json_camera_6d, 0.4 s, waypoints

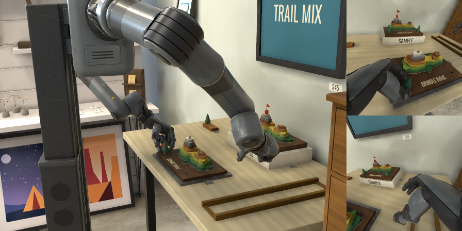R 236 118 1205, -21 55 81, 94 -12 33, 64, tips 17 6 124, 27 87 125, 6 87 125, -13 41 66. L -31 124 1524, 10 91 -40, -94 -5 -34, 11, tips 17 -27 123, 25 -64 125, 6 -45 65, -13 -42 58. Base. Camera 566, -3 -96 -27
{"right": {"position": [0.236, 0.118, 1.205], "rotation": [-0.280, -0.827, 0.488, 0.936, -0.123, 0.329], "gripper": 0.064, "thumb": [0.017, 0.006, 0.124], "index": [0.027, 0.087, 0.125], "middle": [0.006, 0.087, 0.125], "ring": [-0.013, 0.041, 0.066]}, "left": {"position": [-0.031, 0.124, 1.524], "rotation": [0.334, -0.406, -0.851, -0.938, -0.049, -0.344], "gripper": 0.011, "thumb": [0.017, -0.027, 0.123], "index": [0.025, -0.064, 0.125], "middle": [0.006, -0.045, 0.065], "ring": [-0.013, -0.042, 0.058]}, "base": [0.000, 0.000, 0.000]}

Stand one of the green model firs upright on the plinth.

{"right": {"position": [0.236, 0.118, 1.206], "rotation": [-0.282, -0.827, 0.487, 0.936, -0.125, 0.330], "gripper": 0.064, "thumb": [0.017, 0.007, 0.124], "index": [0.028, 0.086, 0.125], "middle": [0.006, 0.087, 0.124], "ring": [-0.013, 0.041, 0.066]}, "left": {"position": [-0.031, 0.128, 1.528], "rotation": [0.334, -0.405, -0.851, -0.937, -0.049, -0.345], "gripper": 0.000, "thumb": [0.018, -0.034, 0.122], "index": [0.025, -0.057, 0.123], "middle": [0.006, -0.045, 0.065], "ring": [-0.013, -0.042, 0.058]}, "base": [0.000, 0.000, 0.000]}
